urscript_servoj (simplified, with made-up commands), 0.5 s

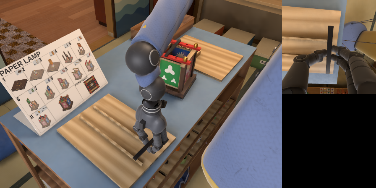R joints 81 7 -118 120 -68 -23 7, 425 78 86, 0 1 -100, -97 -24 0, 7, tips 0 -15 175, 15 14 178, -15 14 178. Torso joints 920. Base. Camera 29 404 797, 60 -43 -68, -58 -81 0
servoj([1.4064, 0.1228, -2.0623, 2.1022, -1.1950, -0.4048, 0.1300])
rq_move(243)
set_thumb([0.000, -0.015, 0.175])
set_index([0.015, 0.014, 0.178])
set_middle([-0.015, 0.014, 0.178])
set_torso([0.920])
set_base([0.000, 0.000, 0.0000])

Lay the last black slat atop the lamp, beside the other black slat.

servoj([1.5410, 0.3053, -2.0326, 2.1967, -1.1966, -0.2925, -0.0123])
rq_move(255)
set_thumb([0.000, 0.013, 0.160])
set_index([0.015, -0.009, 0.167])
set_middle([-0.015, -0.009, 0.167])
set_base([0.000, 0.000, 0.0004])
